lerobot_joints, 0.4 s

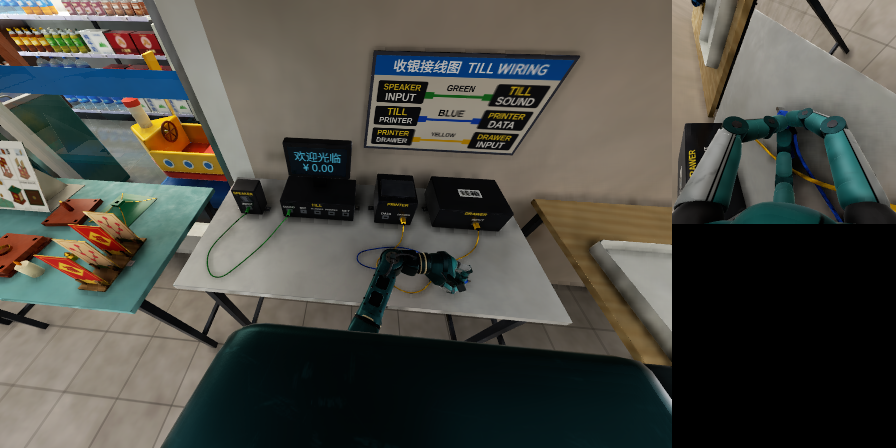R joints 112 26 70 -91 -65 -96, -318 -421 855, -81 -3 -59, 59 3 -81, 1, tips 0 -4 147, 9 5 150, -10 6 150. Torso joints 595. Base. Head -85 50. Camera 37 -77 1488, 6 -64 -77, -100 -9 0
{"j1.pos": 112.4, "j2.pos": 25.9, "j3.pos": 70.5, "j4.pos": -91.4, "j5.pos": -64.7, "j6.pos": -95.5, "grip.pos": 1, "thumb_x.pos": 0.0, "thumb_y.pos": -3.8, "thumb_z.pos": 146.7, "index_x.pos": 9.3, "index_y.pos": 5.3, "index_z.pos": 150.1, "middle_x.pos": -10.4, "middle_y.pos": 6.0, "middle_z.pos": 150.0, "t1.pos": 594.9, "forward.pos": 0.0, "left.pos": 0.0, "turn_left.pos": 0.0, "pan.pos": -85.0, "tilt.pos": 49.9}

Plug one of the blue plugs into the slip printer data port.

{"j1.pos": 112.4, "j2.pos": 25.9, "j3.pos": 73.1, "j4.pos": -90.2, "j5.pos": -64.7, "j6.pos": -98.4, "grip.pos": 4, "thumb_x.pos": 0.0, "thumb_y.pos": 5.0, "thumb_z.pos": 141.5, "index_x.pos": -13.4, "index_y.pos": -7.4, "index_z.pos": 133.8, "middle_x.pos": 12.3, "middle_y.pos": -6.9, "middle_z.pos": 133.8, "t1.pos": 594.9, "forward.pos": 0.0, "left.pos": 0.0, "turn_left.pos": 0.0, "pan.pos": -84.9, "tilt.pos": 49.9}
